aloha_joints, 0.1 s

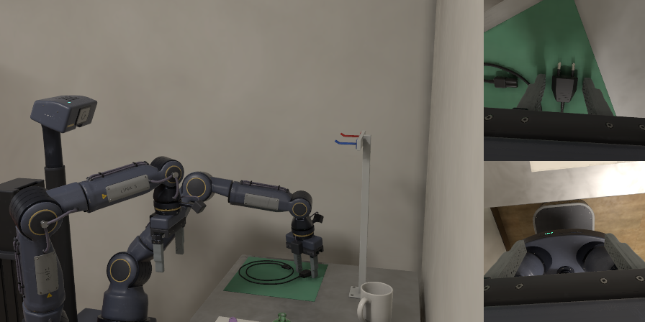R joints -47 13 5 84 -14 99 51, 307 -22 182, 0 0 -100, 0 -100 0, 110. L joints 0 37 -12 59 -19 77 54, 587 362 17, 7 12 -99, 87 -50 0, 51. Torso joints 280. Base. Camera 854 -1181 692, -29 94 -20, 96 29 -2
[0.000, 0.645, -0.206, 1.027, -0.337, 1.338, 0.940, 0.47, -0.814, 0.224, 0.081, 1.472, -0.237, 1.721, 0.893, 1.00, 0.280, 0.000, 0.000, 0.000]

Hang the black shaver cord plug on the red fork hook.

[0.000, 0.645, -0.206, 1.029, -0.337, 1.336, 0.940, 0.10, -0.814, 0.224, 0.081, 1.472, -0.237, 1.721, 0.893, 1.00, 0.280, 0.000, 0.000, 0.000]
